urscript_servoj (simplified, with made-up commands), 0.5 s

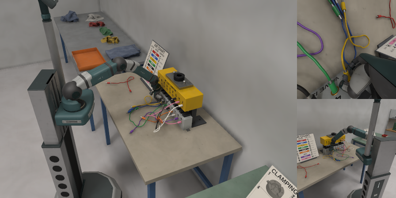R joints -37 71 62 27 -96, 629 384 866, 62 -28 -73, -38 71 -59, 1, tips 20 35 105, 19 58 107, 7 45 63. Torso joints 749. Base. Camera 516 -1315 2060, 0 83 -56, 100 0 -1
servoj([-0.6449, 1.2426, 1.0829, 0.4699, -1.6736])
rq_move(252)
set_thumb([0.020, 0.035, 0.105])
set_index([0.019, 0.058, 0.107])
set_middle([0.007, 0.045, 0.063])
set_torso([0.749])
set_base([0.000, 0.000, 0.0000])

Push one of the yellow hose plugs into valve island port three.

servoj([-0.6463, 1.2370, 1.0951, 0.4614, -1.6698])
rq_move(255)
set_thumb([0.020, 0.052, 0.096])
set_index([0.022, 0.041, 0.097])
set_base([0.000, 0.000, 0.0005])
